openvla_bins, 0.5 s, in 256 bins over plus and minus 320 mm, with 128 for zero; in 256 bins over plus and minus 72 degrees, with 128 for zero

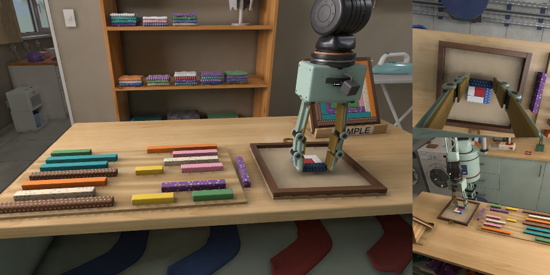R 277 57 683, 1 92 40, -100 3 -4, 68. Base. Camera 371, 0 -92 -40

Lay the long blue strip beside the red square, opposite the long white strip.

128 129 129 128 128 128 121 128 128 128
